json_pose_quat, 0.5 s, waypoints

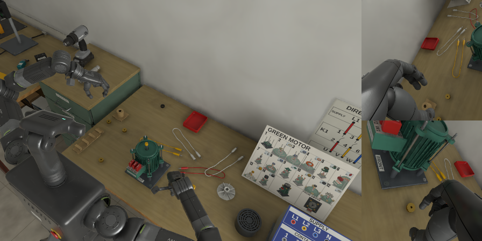R 350 -221 94, -2 2 -100, 71 70 0, 22, tips 15 21 125, 15 73 126, 6 43 74, -10 40 66, -21 39 60. L 419 249 352, 1 0 -100, -81 58 0, 42, tips 15 -18 124, 24 -75 125, 6 -76 126, -10 -40 66, -21 -39 59. Base. Camera -146 -537 1225, 57 34 -75, 56 -83 5
{"right": {"position": [0.350, -0.221, 0.094], "rotation": [0.015, -0.388, -0.922, -0.005], "gripper": 0.022, "thumb": [0.015, 0.021, 0.125], "index": [0.015, 0.073, 0.126], "middle": [0.006, 0.043, 0.074], "ring": [-0.010, 0.040, 0.066], "little": [-0.021, 0.039, 0.060]}, "left": {"position": [0.419, 0.249, 0.352], "rotation": [0.004, -0.458, 0.889, -0.001], "gripper": 0.042, "thumb": [0.015, -0.018, 0.124], "index": [0.024, -0.075, 0.125], "middle": [0.006, -0.076, 0.126], "ring": [-0.010, -0.040, 0.066], "little": [-0.021, -0.039, 0.059]}, "base": [0.000, 0.000, 0.000]}

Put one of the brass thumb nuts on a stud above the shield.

{"right": {"position": [0.386, -0.190, 0.060], "rotation": [0.001, -0.424, -0.906, 0.000], "middle": [0.006, 0.043, 0.075], "ring": [-0.010, 0.040, 0.065]}, "left": {"position": [0.421, 0.250, 0.352], "rotation": [0.003, -0.458, 0.889, -0.001], "index": [0.024, -0.074, 0.125], "little": [-0.021, -0.040, 0.059]}}
